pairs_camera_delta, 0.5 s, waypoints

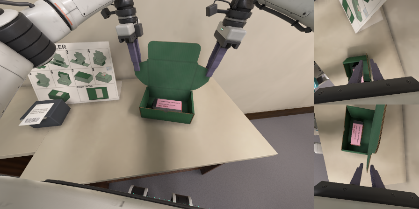R 225 -144 457, -9 67 74, 15 -73 67, 28. L -89 -180 493, 9 69 72, 17 -72 67, 28. Base. Camera 439, 0 -67 -74

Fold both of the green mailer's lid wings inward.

R: position x=+0 y=+0 z=+0 grip=-28 | L: position x=+0 y=+0 z=+0 grip=-28 | base forward=+0 left=+0 turn_left=+0.0
